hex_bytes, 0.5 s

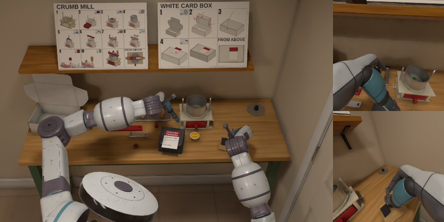R 336 1356 1260, -31 71 63, 88 -3 47, 0, tips 21 46 152, 24 72 154, 9 54 85. L 31 1294 1366, 51 84 21, 37 1 -93, 84, tips 21 14 152, 21 -128 153, 9 -54 93. Base. Camera 2303, 0 69 72, 100 -1 0

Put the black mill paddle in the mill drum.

87B80378D800800800FFF8008008008008008008018017D98008008008008008004AD800800800800800800800800800800800800
